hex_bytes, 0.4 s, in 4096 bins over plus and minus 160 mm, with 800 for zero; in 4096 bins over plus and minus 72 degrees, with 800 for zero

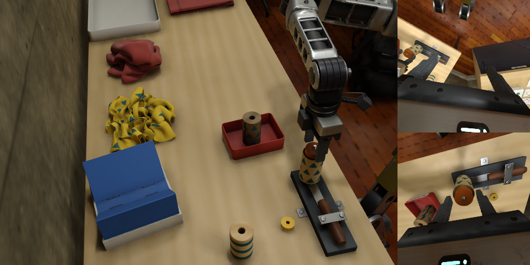R 215 707 639, 0 100 0, 19 0 -98, 54. L 450 493 457, 0 100 0, 47 0 -88, 110. Base. Camera 846, -5 71 71, 100 7 0

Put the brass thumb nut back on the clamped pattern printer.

72C8F16C27FF8007EC830800800800800800800000800800800
